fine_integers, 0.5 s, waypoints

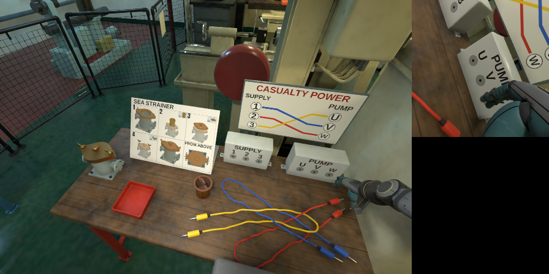R 476 -222 121, 5 -21 -98, 93 36 -3, 81, tips 13 -10 103, 18 89 104, 3 90 105. Base. Camera 19 178 754, 70 17 -70, 24 -97 0
47574,-22170,12126,16751,24580,-2222,8060,1272,-1040,10329,1782,8901,10427,341,8965,10527,0,0,0

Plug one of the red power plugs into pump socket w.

50552,-22594,13736,14216,23888,-1696,8060,1258,-1031,10331,1785,8896,10429,337,8961,10529,8,8,3
